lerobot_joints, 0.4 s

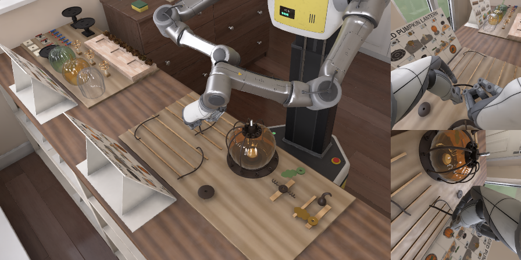R joints 60 45 -80 122 24 -78 7, 610 -109 957, 53 -51 -68, 35 86 -38, 0, tips 19 45 123, 20 58 124, 7 48 69, -11 46 61. L joints 58 14 -38 81 65 -83 21, 654 -84 986, -43 -14 -89, -66 72 21, 2, tips 18 -37 121, 19 -64 122, 7 -47 79, -11 -43 70. Torso joints 788. Base. Camera 1386 620 1903, -51 -51 -69, -63 77 -10
{"right_j1.pos": 59.6, "right_j2.pos": 44.6, "right_j3.pos": -80.3, "right_j4.pos": 122.5, "right_j5.pos": 24.2, "right_j6.pos": -78.3, "right_j7.pos": 7.3, "right_grip.pos": 0, "right_thumb_x.pos": 18.6, "right_thumb_y.pos": 44.5, "right_thumb_z.pos": 122.7, "right_index_x.pos": 19.6, "right_index_y.pos": 58.2, "right_index_z.pos": 124.2, "right_middle_x.pos": 7.0, "right_middle_y.pos": 48.3, "right_middle_z.pos": 68.8, "right_ring_x.pos": -11.1, "right_ring_y.pos": 45.8, "right_ring_z.pos": 61.1, "left_j1.pos": 57.5, "left_j2.pos": 13.6, "left_j3.pos": -38.1, "left_j4.pos": 80.5, "left_j5.pos": 64.7, "left_j6.pos": -82.8, "left_j7.pos": 20.9, "left_grip.pos": 2, "left_thumb_x.pos": 17.5, "left_thumb_y.pos": -37.0, "left_thumb_z.pos": 121.3, "left_index_x.pos": 18.9, "left_index_y.pos": -64.3, "left_index_z.pos": 122.2, "left_middle_x.pos": 7.1, "left_middle_y.pos": -46.5, "left_middle_z.pos": 78.9, "left_ring_x.pos": -11.0, "left_ring_y.pos": -43.3, "left_ring_z.pos": 69.9, "t1.pos": 787.6, "forward.pos": 0.0, "left.pos": 0.0, "turn_left.pos": 0.0}

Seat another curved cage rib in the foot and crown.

{"right_j1.pos": 59.6, "right_j2.pos": 44.6, "right_j3.pos": -80.3, "right_j4.pos": 122.5, "right_j5.pos": 24.2, "right_j6.pos": -78.3, "right_j7.pos": 7.3, "right_grip.pos": 0, "right_thumb_x.pos": 19.5, "right_thumb_y.pos": 50.9, "right_thumb_z.pos": 119.6, "right_index_x.pos": 20.2, "right_index_y.pos": 53.2, "right_index_z.pos": 121.6, "right_middle_x.pos": 7.0, "right_middle_y.pos": 48.3, "right_middle_z.pos": 69.0, "right_ring_x.pos": -11.0, "right_ring_y.pos": 46.0, "right_ring_z.pos": 60.6, "left_j1.pos": 57.3, "left_j2.pos": 13.6, "left_j3.pos": -38.2, "left_j4.pos": 80.5, "left_j5.pos": 64.6, "left_j6.pos": -82.6, "left_j7.pos": 20.9, "left_grip.pos": 1, "left_thumb_x.pos": 17.4, "left_thumb_y.pos": -39.6, "left_thumb_z.pos": 121.9, "left_index_x.pos": 18.4, "left_index_y.pos": -62.3, "left_index_z.pos": 123.8, "left_middle_x.pos": 7.1, "left_middle_y.pos": -46.6, "left_middle_z.pos": 80.7, "left_ring_x.pos": -11.0, "left_ring_y.pos": -43.2, "left_ring_z.pos": 71.3, "t1.pos": 787.5, "forward.pos": -0.2, "left.pos": -0.2, "turn_left.pos": 0.0}
